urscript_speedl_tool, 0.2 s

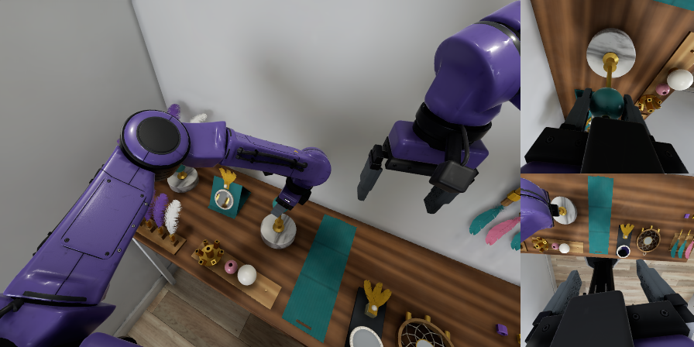R 220 294 227, 0 100 0, 97 0 -25, 94. L 61 574 409, -28 95 15, -47 0 -88, 51. Base. Camera 741, 0 73 69, 100 0 0

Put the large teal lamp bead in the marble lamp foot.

speedl(in_tool([0.000, 0.000, 0.000, 0.00, 0.00, 0.00]), a=5) # right
rq_move(0) # right
speedl(in_tool([0.034, -0.001, 0.089, 0.00, -0.45, 0.00]), a=5) # left
rq_move(127) # left
set_base([0.000, 0.000, 0.00])
